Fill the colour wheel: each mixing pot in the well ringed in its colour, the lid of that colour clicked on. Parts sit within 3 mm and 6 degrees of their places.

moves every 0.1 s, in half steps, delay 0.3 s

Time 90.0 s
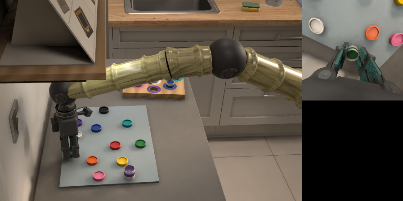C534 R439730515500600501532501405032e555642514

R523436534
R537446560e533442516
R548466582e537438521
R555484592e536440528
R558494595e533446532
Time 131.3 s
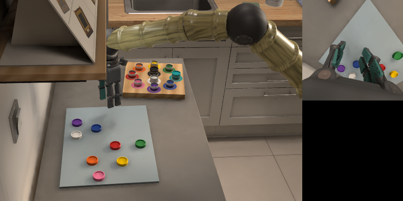C534 R463720567500600501549501413050e567622521

R477530456498510501500
R486532473501508502500
R493526490
R498516496
R501508497
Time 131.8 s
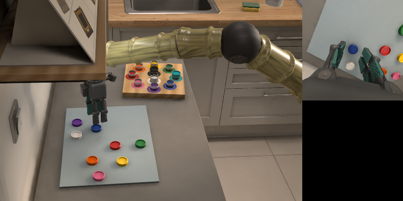C534 R456726555500600501541501409050e563630514

hold
hold
hold
hold
R500500500
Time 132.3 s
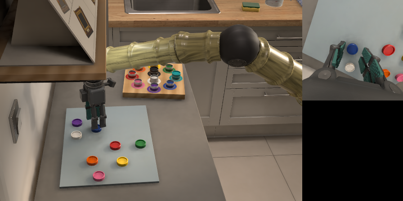C534 R456728555500600501541501409050e562631513

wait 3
R501510502
R501520502
R500526500
R502524499
R502520499
R500514500
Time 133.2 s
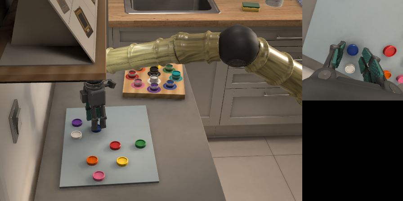C534 R456731555500600501541501409050e561632514

hold
hold
R502498499500500500486
hold
R500500500
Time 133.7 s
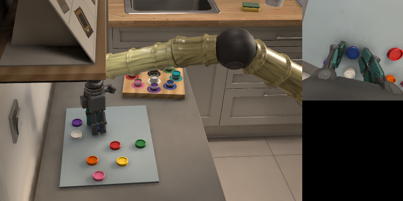C534 R456735555500600501541501409050e560633514

R500500500
hold
hold
R500500500500500500490
R500500500500500500490
R502500499500502500490
